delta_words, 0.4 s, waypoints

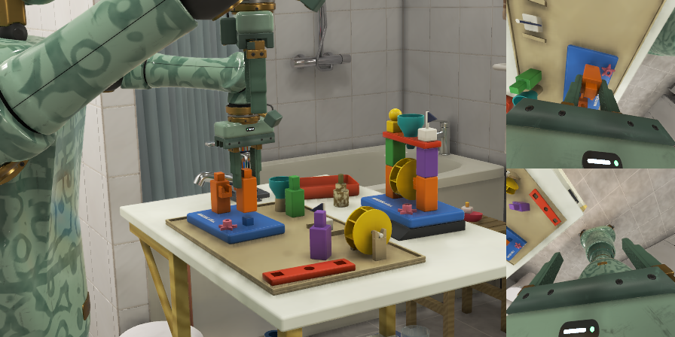R -2 146 1132, 0 100 0, 6 0 -100, 110. L -28 366 1579, 0 100 0, -87 0 -49, 30. Base. Camera 485, -1 21 98, 100 4 0

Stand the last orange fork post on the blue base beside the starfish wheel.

R right 0 L down 19 close 30 B500500500
